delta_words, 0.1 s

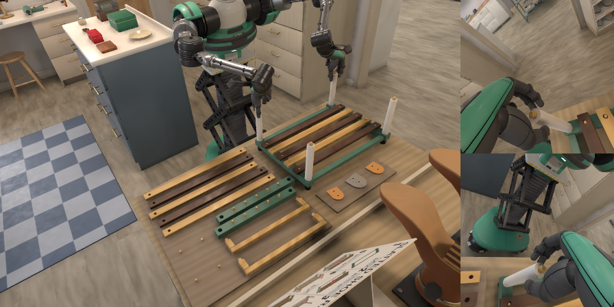R 34 649 999, -1 100 1, -3 -1 100, 32, tips 15 23 125, 24 70 125, 7 70 125, -10 40 66, -21 39 59. L 374 650 1213, 0 100 1, -71 1 -70, 32, tips 15 -24 124, 24 -70 125, 7 -70 125, -10 -41 66, -21 -40 60. Base. Camera 839, -7 65 76, 99 11 0

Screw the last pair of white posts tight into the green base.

R right 0 tipaway 0 close 2t500502500i500500500m500498500l499500499 L right 0 tipaway 0 close 1t500500500i500501500m500501500r500500500l499500500 B500500500
